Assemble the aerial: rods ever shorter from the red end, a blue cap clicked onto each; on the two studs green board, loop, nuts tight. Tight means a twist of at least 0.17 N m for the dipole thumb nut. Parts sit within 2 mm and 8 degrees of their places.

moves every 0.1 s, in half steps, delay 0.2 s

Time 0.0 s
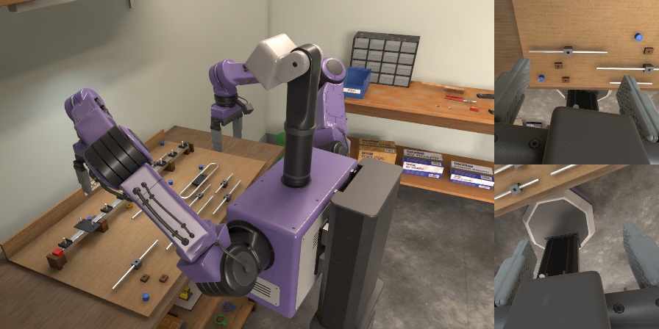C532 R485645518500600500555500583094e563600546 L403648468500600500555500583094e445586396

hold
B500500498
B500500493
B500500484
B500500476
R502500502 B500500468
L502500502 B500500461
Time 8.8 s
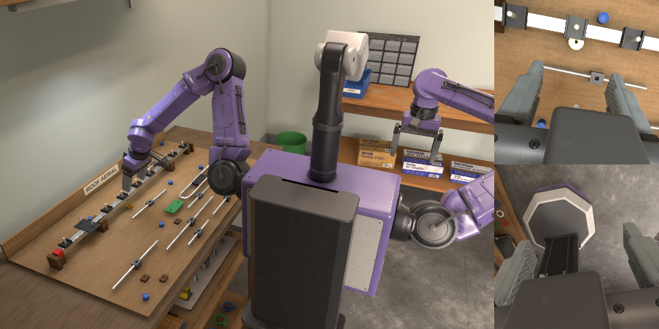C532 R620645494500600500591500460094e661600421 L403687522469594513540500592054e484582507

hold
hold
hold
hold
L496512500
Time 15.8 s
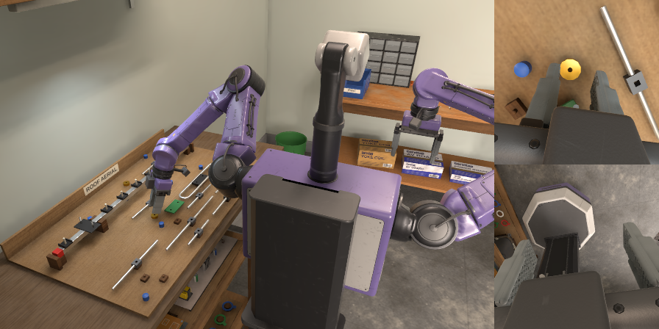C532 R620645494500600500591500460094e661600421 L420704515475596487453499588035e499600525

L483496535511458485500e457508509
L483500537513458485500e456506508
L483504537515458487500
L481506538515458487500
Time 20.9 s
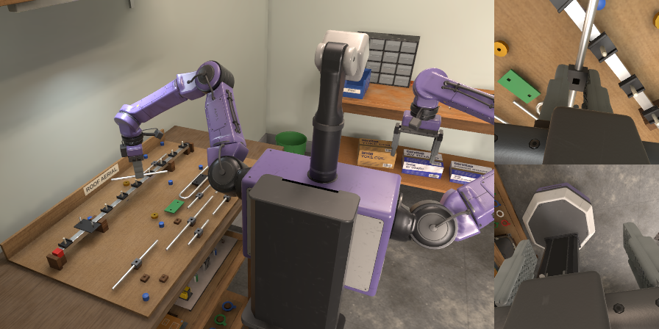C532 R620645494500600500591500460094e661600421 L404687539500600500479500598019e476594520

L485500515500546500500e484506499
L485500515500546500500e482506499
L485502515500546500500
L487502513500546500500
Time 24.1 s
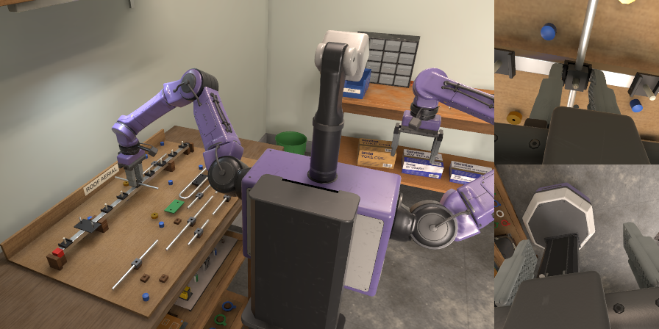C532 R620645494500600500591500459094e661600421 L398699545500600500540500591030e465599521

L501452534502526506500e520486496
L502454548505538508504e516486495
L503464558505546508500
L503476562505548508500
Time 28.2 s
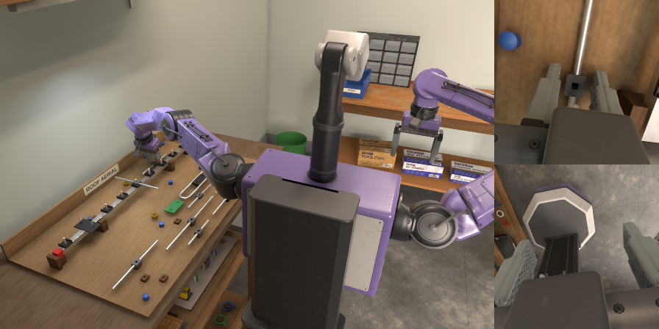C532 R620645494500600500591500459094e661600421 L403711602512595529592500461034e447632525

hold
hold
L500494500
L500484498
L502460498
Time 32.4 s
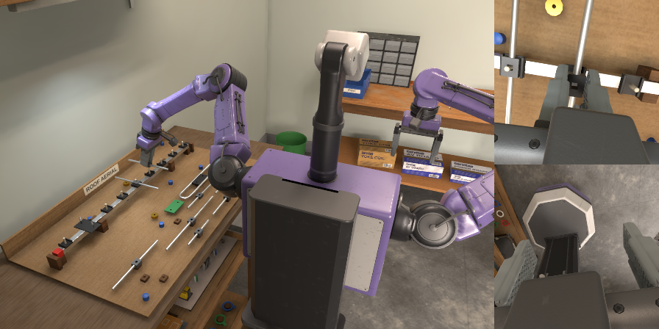C532 R620645494500600500591500459094e661600421 L404691564471595512540501592019e486599525

L502528500
L500520500
hold
hold
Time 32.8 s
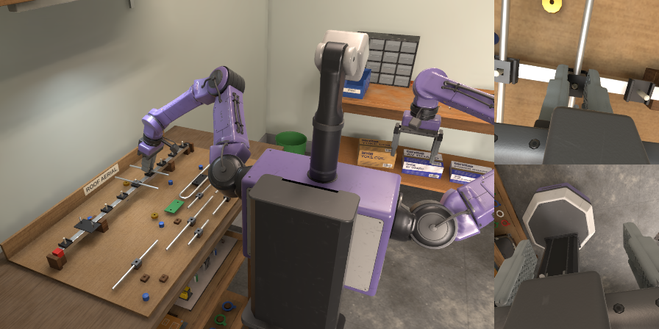C532 R620645494500600500591500459094e661600421 L404697564471595512540501592019e484601526

L500500500
hold
hold
L500500500500500500511
hold
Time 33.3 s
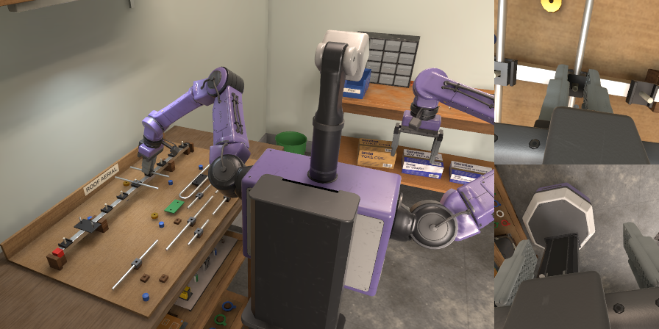C532 R620645494500600500591500459094e661600421 L404698564471595512540501592019e484601526

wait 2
L504494498500502500500
L512484497500506498500
L529474492498516496500
L551472486498530494500
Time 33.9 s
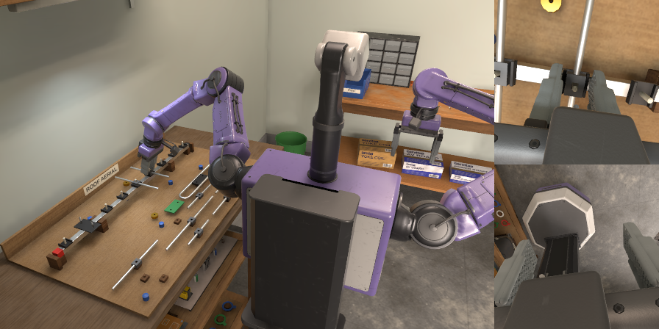C532 R620645494500600500591500460094e661600421 L405698564471595512541501591030e484600526

L570476478495540492500e525450460
L580484476495546492500
L584490473493548493504
L584496475493548493500
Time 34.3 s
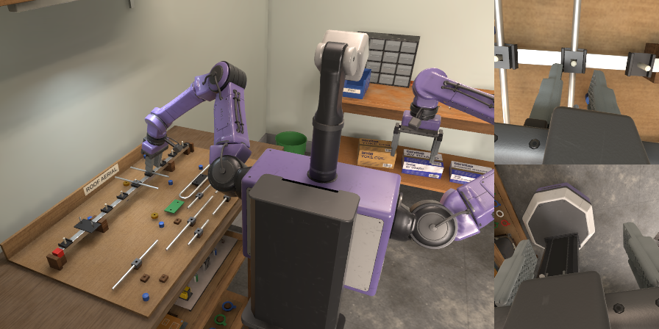C532 R620645494500600500591500460094e661600421 L413693561476596515556501583030e488592520

L584500473493548493500
L584500473493548493500
L584502473491548493500
L586502473491548493500e521476464
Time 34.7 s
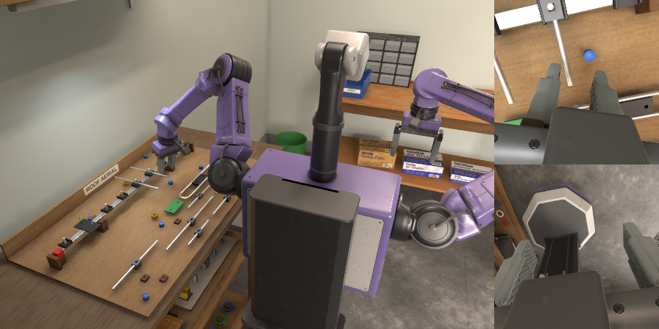C532 R620645494500600500591500459094e661600421 L427693557484597517577501564034e490585512

L584502471490548495500e525480466
L584502471490548495500e525480466
L582500471490548495500e523480466
L582500471490548495500
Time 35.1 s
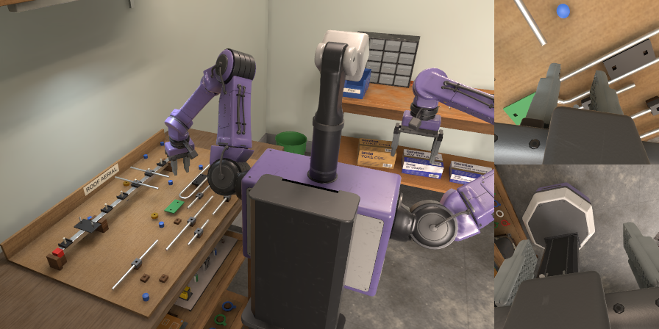C532 R620645494500600500591500460094e661600421 L441693552492598515592501540034e494581505

L582500471490546497500
L582502471490548497500
L582502471490548499500
L582504469490548499500
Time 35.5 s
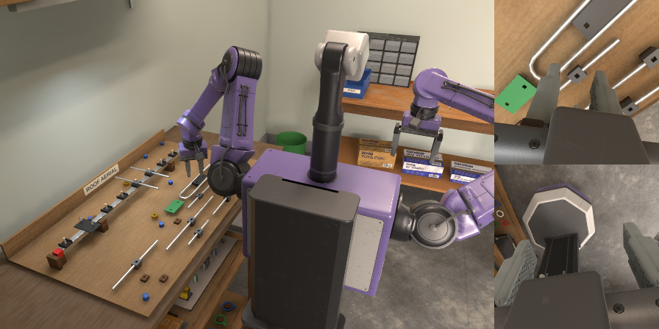C532 R620645494500600500591500459094e661600421 L455693547498599511599501513034e499578500

L582508469490548499500
L580512470490548501500
L578522472490546501500e527502488
L572536474490542501500e524506502
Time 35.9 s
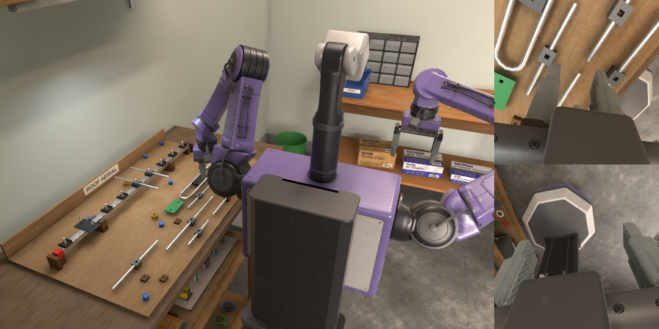C532 R620645494500600500591500460094e661600421 L469694542500600505599500485034e503576494

L559546479492534501500e511510517
L537546487496522500500e500512524
L517536493
L506520498500504498500
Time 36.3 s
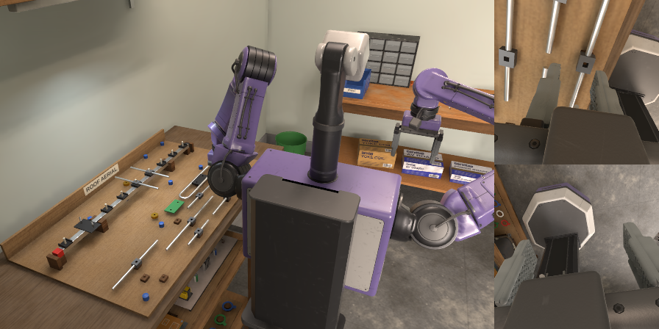C532 R620645494500600500591500459094e661600421 L481700538500600500593500462034e506578496

hold
L500500500
hold
hold
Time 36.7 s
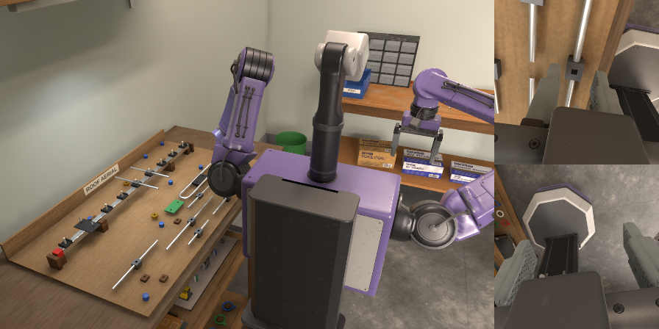C532 R620645494500600500591500460094e661600421 L482703538500600500591499459034e505578498

L498508498
L496516496500498502500
L496526494
L496532494
L498528496
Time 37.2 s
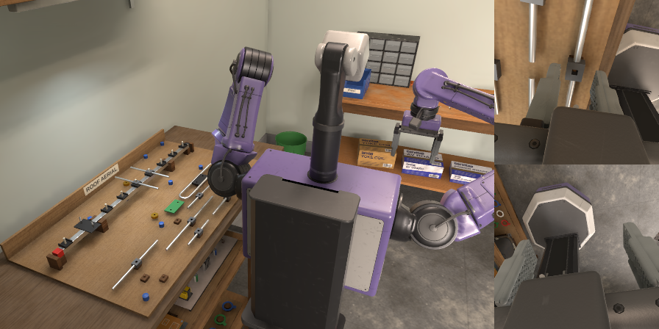C532 R620645494500600500591500460094e661600421 L482705537500600500592500460034e504579499

L498520498
hold
L500504500
hold
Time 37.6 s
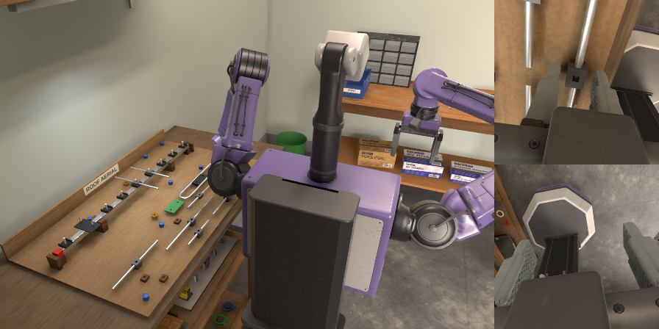C532 R620645494500600500591500460094e661600421 L481709537500600500592500460034e502580503

hold
L500500500500500500466
hold
hold
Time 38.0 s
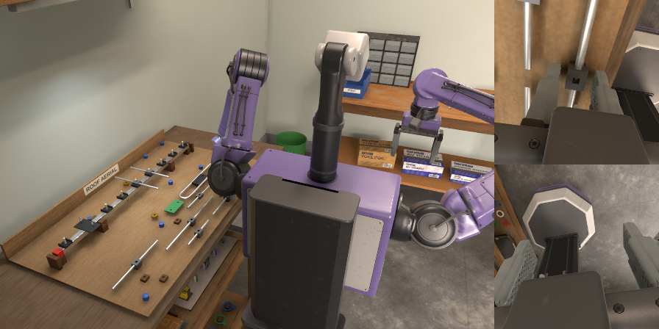C532 R620645494500600500591500459094e661600421 L481710537500600500592500460023e502581503

hold
L500494500
L500484500
L496460500500498498500
L490430497500494500500
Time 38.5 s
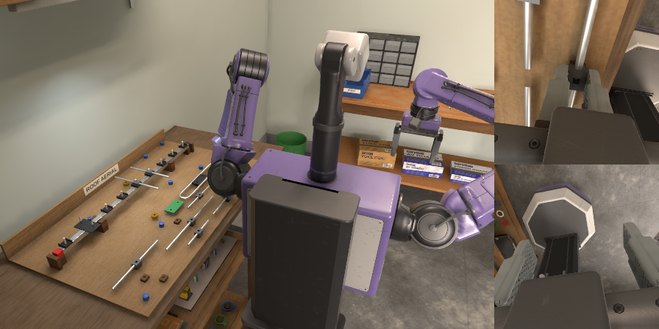C532 R620645494500600500591500460094e661600421 L481709537500600500592500460019e503580502

L471408492500486500500
L448400482500476500500e528474422
L424414476500466500500
L405438471500458500500
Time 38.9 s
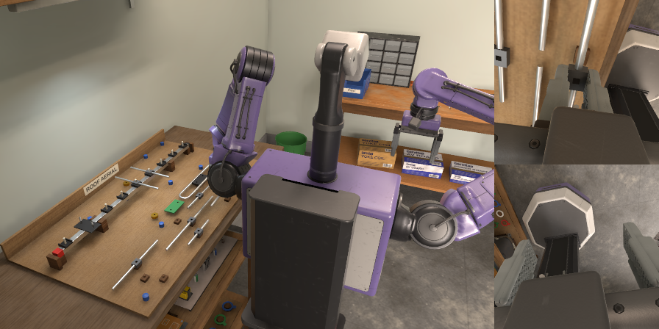C532 R620645494500600500591500460094e661600421 L478696536500600500594500466019e506576491

L395464470498454500500
L393484468498452500500e474502522
L393494468498452500500e479510542
L393500468500450502500e476514550
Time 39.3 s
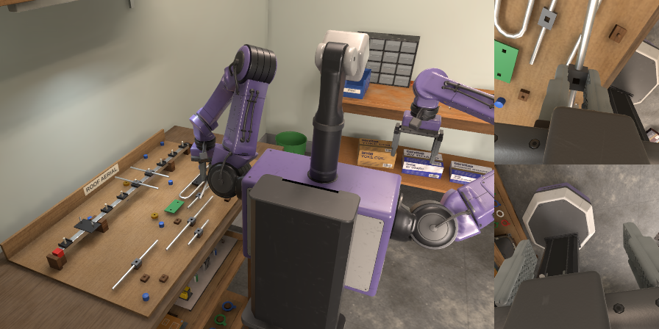C532 R620645494500600500591500459094e661600421 L461687531501600500600499491019e504574488

L391500469498450502500
L391502469498450502500
L391502467498452502500
L391502467500452502500
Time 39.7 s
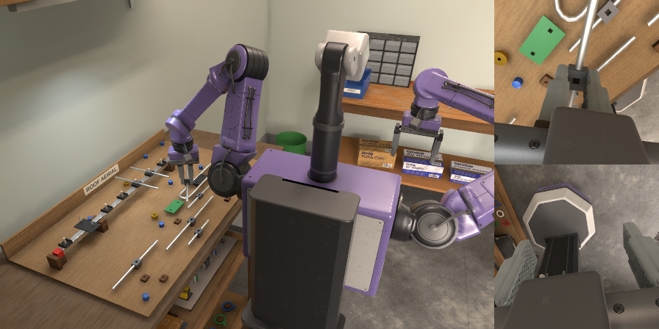C532 R620645494500600500591500459094e661600421 L444687526501600500598499519019e498576496

L391500467500452502500
L391500469500452502500
L391500469498452502500
L391502469498452502500e432528534
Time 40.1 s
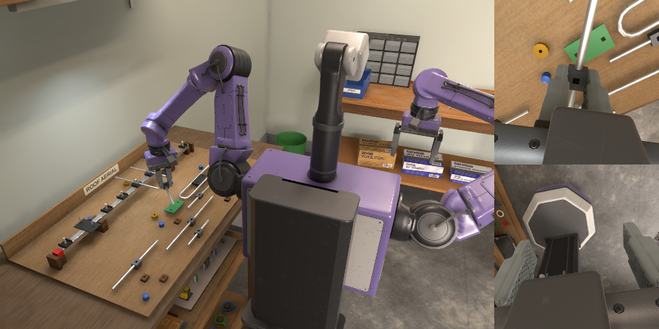C532 R620645494500600500591500460094e661600421 L426687521501600501589499545019e486578501

L391502467498450502500
L391502467500450502500
L393500466500452502500
L393500468500452502500
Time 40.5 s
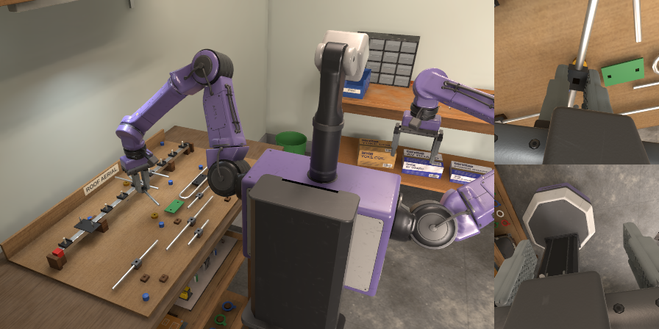C532 R620645494500600500591500460094e661600421 L408687515501600500573499569019e474582505

L397502468500454502500
L403504472500456500500
L420506476500464500500
L440508483500474502500
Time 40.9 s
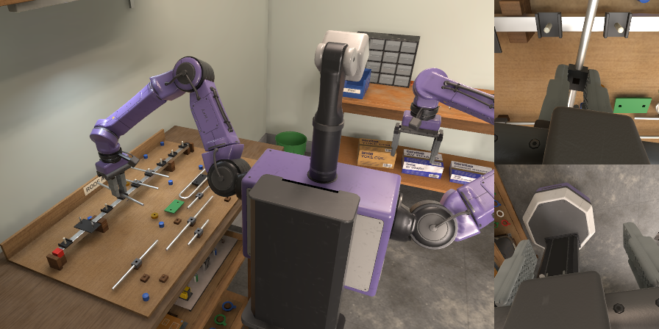C532 R620645494500600500591500460094e661600421 L390687510501600500551499586019e461588506

L465506489500484502500
L484504495
hold
hold
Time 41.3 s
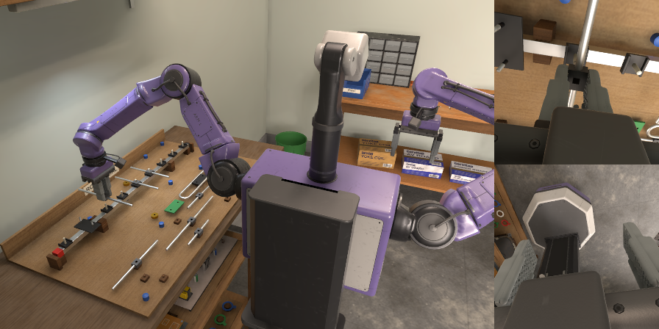C532 R620645494500600500591500460094e661600421 L382689508500600500540500591019e455591506

hold
L500510500
L500520500
L500532500
L500538500e489518511
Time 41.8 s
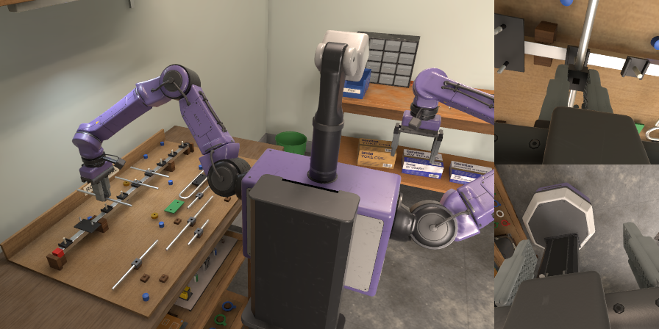C532 R620645494500600500591500459094e661600421 L382690508500600500540500592019e454592506

L500540500
L500538500
L502530500
L500520500
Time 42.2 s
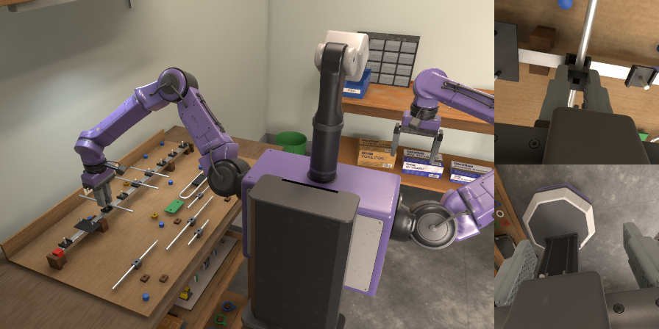C532 R620645494500600500591500460094e661600421 L382696508500600500540500591019e452595508

hold
L500504500
hold
hold
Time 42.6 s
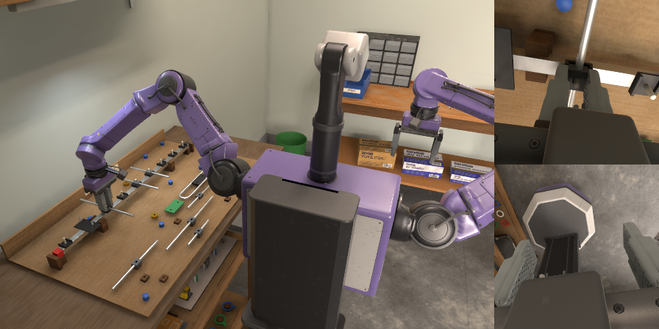C532 R620645494500600500591500460094e661600421 L382699508500600500540500592019e451596508

L500500500500500500511
hold
hold
hold
L502490498
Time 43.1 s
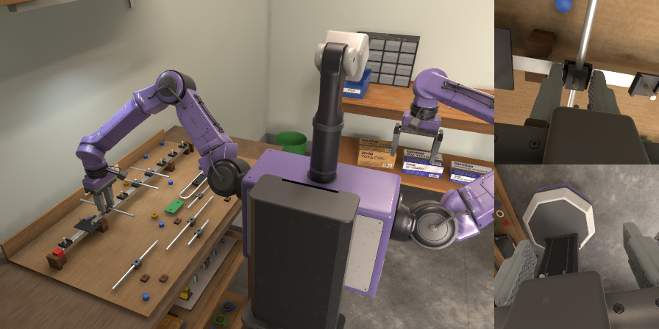C532 R620645494500600500591500460094e661600421 L382699508500600500540500592030e451596508

L506476494500496500500
L513460483500486500500
L524452468500472500500
L530454453500462500504
L538464447500454500500
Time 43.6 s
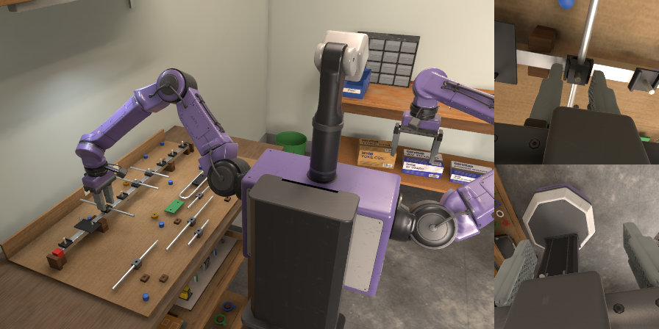C532 R620645494500600500591500460094e661600421 L383695507500600500536500593030e454593508

L540478443500452500500
L540486443500450500500
L538494443500452500500
L538496443498452498500
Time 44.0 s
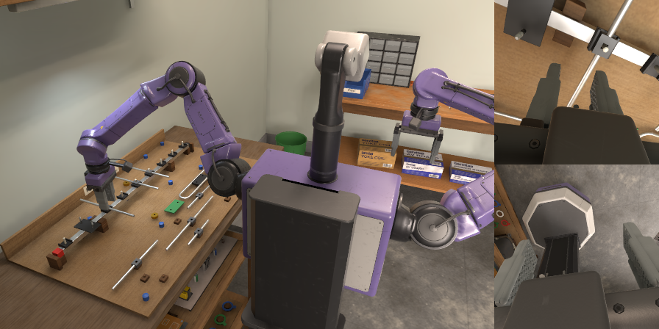C532 R620645494500600500591500459094e661600421 L389689498499600501511499599034e460589507

L540498443498452498500
L540498443498450498500e519496509
L540500443500450500500e517496507
L540500445500452500500e515498507
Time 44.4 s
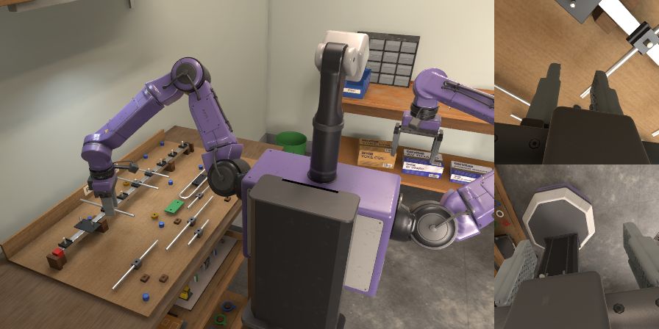C532 R620645494500600500591500460094e661600421 L396689488500600500483500598034e464587507

L540500443500452500500
L540500443500452500500
L538500443500452500500
L538500443500452500500
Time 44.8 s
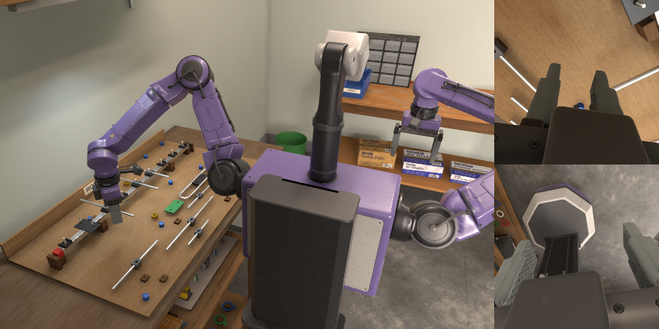C532 R620645494500600500591500459094e661600421 L402689478500600500455500589034e466586507

L540502443500452498500
L540506443500450498500
L540512443500450498500
L540520443498450500500
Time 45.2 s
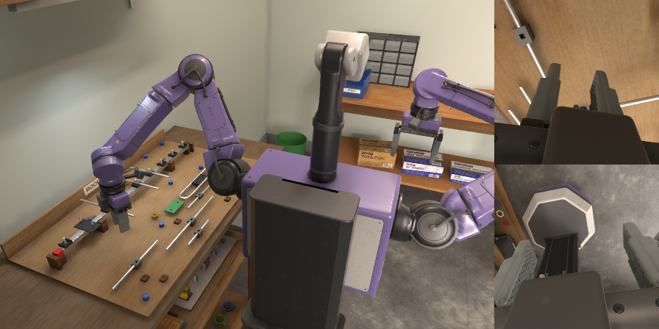C532 R620645494500600500591500459094e661600421 L409689469500600500432499573034e466586507

L538532445498454500500e472512500
L534546449498458500500
L527554460500466500500e451520494
L518552474500478500500e456526502
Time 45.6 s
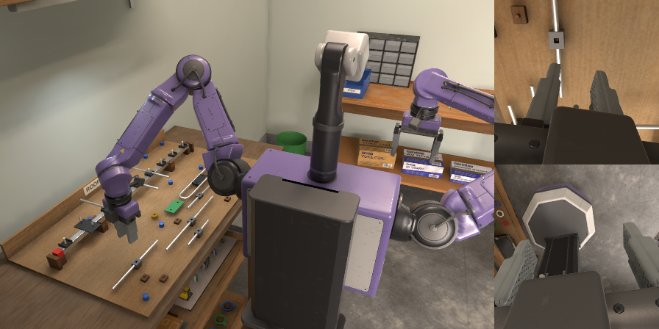C532 R620645494500600500591500459094e661600421 L415693459500600500414500551034e462587506

L509538487e467526509
hold
L502508500
hold
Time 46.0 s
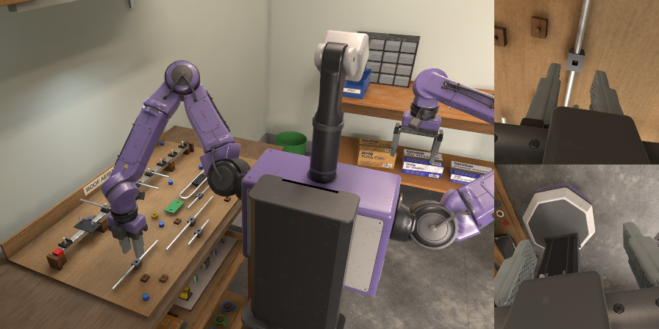C532 R620644494500600500591500460094e661600421 L418701455500600500408500540034e456591507

hold
hold
L500512500
L500524502
